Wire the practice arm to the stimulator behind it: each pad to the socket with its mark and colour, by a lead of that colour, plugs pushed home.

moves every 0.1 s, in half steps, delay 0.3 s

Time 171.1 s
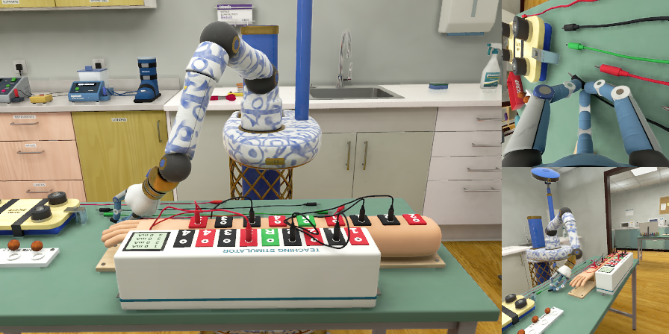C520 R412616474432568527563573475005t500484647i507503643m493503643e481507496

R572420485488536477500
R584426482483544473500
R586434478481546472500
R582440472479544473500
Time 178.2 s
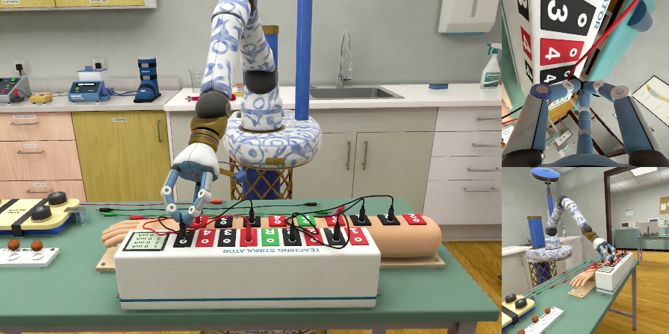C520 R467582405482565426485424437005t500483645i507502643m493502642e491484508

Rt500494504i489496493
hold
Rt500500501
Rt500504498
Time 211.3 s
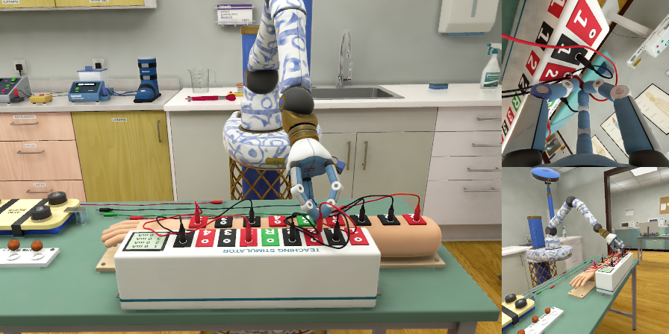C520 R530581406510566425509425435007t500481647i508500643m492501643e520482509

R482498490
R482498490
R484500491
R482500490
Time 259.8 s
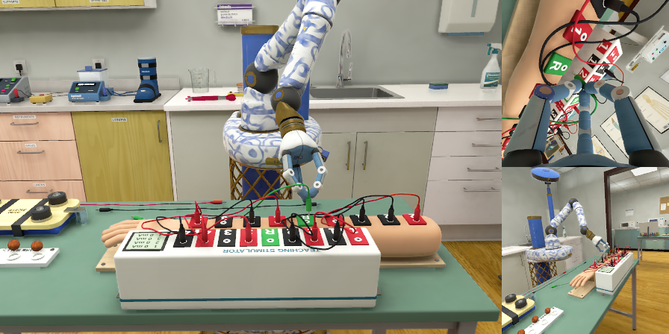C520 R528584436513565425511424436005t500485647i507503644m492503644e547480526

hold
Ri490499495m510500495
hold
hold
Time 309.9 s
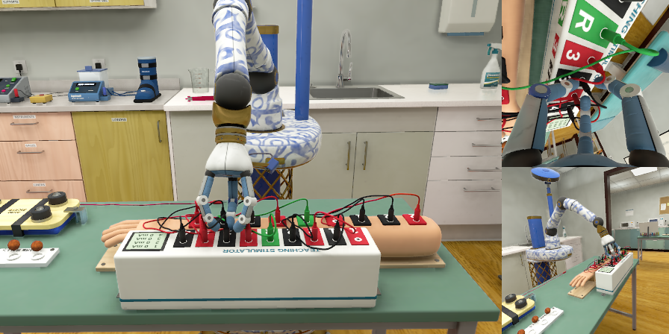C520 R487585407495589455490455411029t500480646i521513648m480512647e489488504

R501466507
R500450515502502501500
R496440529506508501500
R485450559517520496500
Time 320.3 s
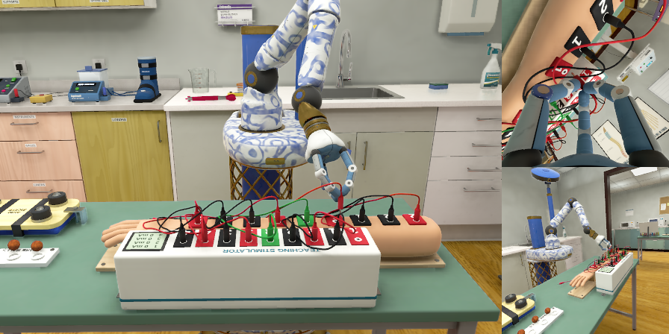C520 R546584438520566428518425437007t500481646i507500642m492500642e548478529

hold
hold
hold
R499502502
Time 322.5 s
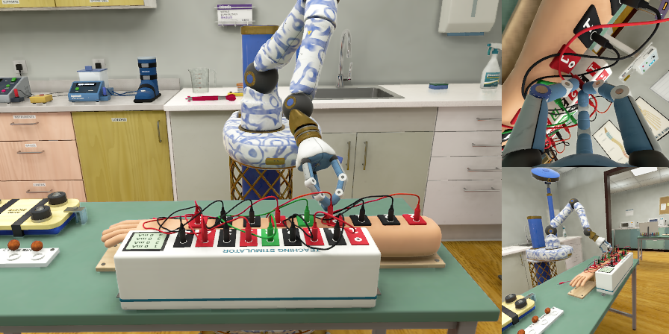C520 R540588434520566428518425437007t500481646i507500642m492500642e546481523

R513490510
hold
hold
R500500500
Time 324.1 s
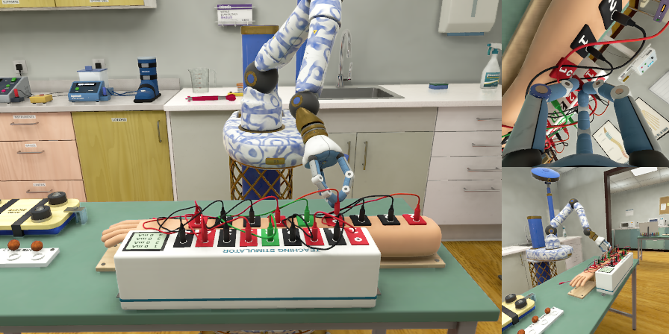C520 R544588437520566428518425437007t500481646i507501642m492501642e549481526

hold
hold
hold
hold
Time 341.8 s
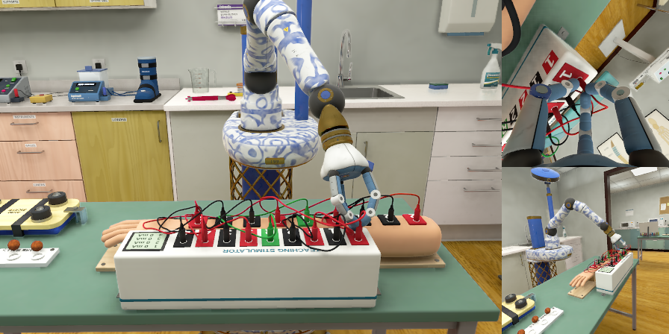C520 R547585406514578440519438424008t500481646i507502643m491503642e501491500

R500504500516498503500
R500508500517498505500
R501512498515500504500
R501512498510500502500
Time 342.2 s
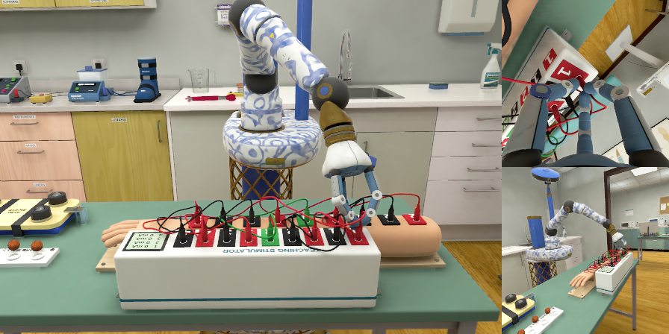C520 R547585406513584448520447418008t500481646i507503643m492504642e497497497

hold
Ri490497495
hold
Rt500496500i515509504m487508505
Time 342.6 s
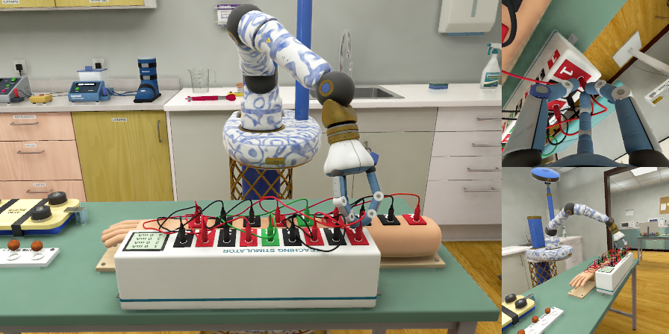C520 R547585406512589456522454414009t500481646i507504643m491504642e497500496

R500508500i517510504m485509505
R501504498i519511505m483510506
R501496498i507504502m488507503
R498492499i499499500
R498494499
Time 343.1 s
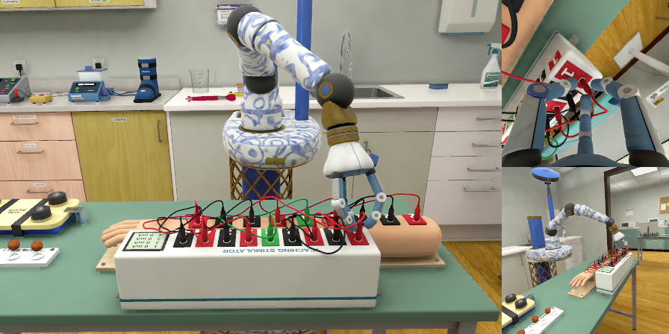C520 R547586406512589456522455414032t500477646i521512647m479512647e497500495

R500490500i497498499m499501500
R500478500m501499499
R499464502m503498499
R500448504m504498499
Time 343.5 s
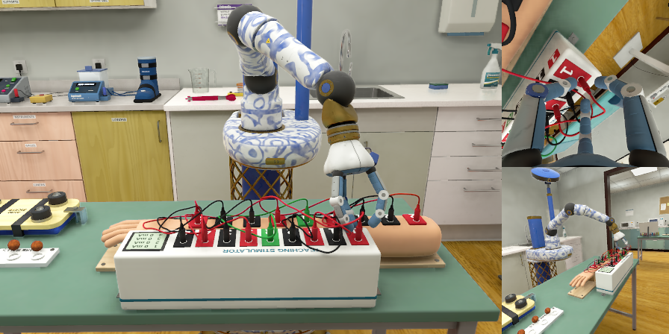C520 R547584406511589456522455414036t500477646i521512647m474515648e497499496

R499432517m505497499
R499420537
R499420558
R501432574e481432559
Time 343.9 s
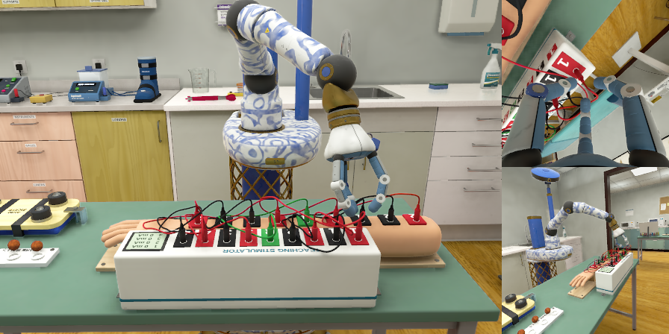C520 R547574408512589456522455414033t500477646i520512646m477513647e496494499

R502446581m501499500e482438562
R499462578
R499474567
R499482552
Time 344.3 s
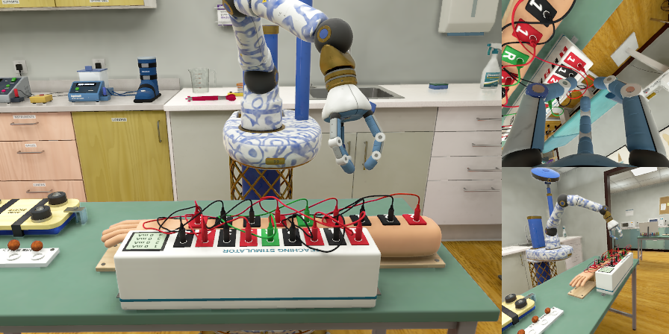C520 R547559422511589456522454414031t500477646i520512646m480512647e493479512

R501488538
R500492524
R500496515
hold
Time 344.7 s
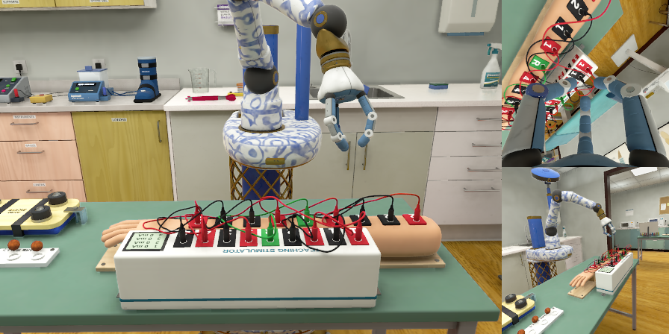C520 R547554435511589456522454414030t500477646i520512646m480511647e492471521

hold
hold
hold
hold
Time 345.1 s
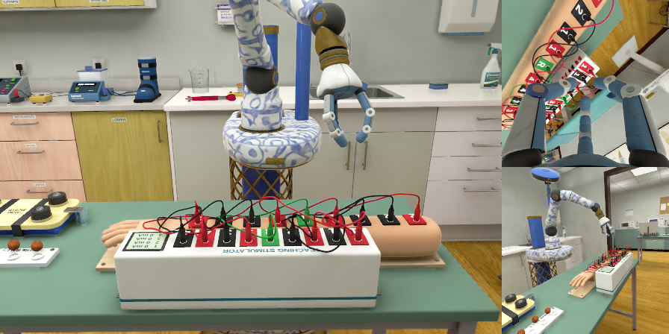C520 R547554436511589456522455414030t500477646i520512646m480511647e492470523

hold
hold
hold
hold
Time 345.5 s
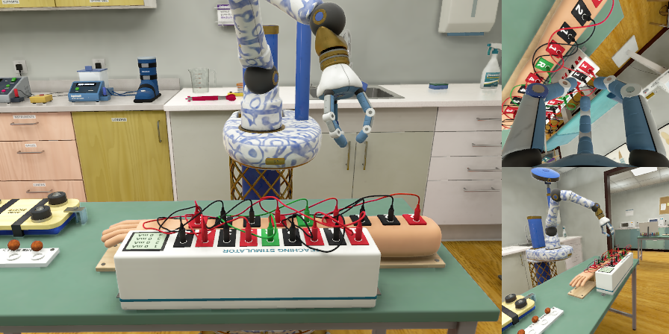C520 R547554436511589456522455414030t500477646i520512646m480511647e492470523

hold
hold
hold
hold
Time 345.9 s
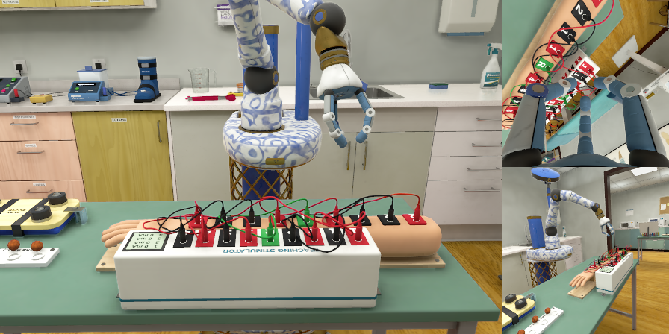C520 R547554436511589456522455414030t500477646i520512646m480511647e492470523

done
